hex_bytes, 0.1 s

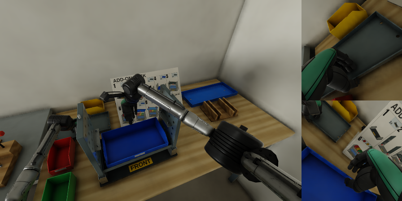R -100 461 418, 8 96 -26, -43 27 86, 22, tips 15 28 125, 21 65 126, 4 65 125, -13 65 121, -27 67 109. L -388 614 454, 3 100 -8, 33 -9 -94, 24, tips 15 -26 125, 21 -65 126, 4 -65 125, -12 -66 122, -28 -68 109. Base. Head 0 38. Camera 634, 0 64 77, 100 0 0

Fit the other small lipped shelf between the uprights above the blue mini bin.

800800800800800800C618008008008008008008008008008008008008008008008077F37FF851812801C87800800800800800800800800800800800800800800800800800800800800
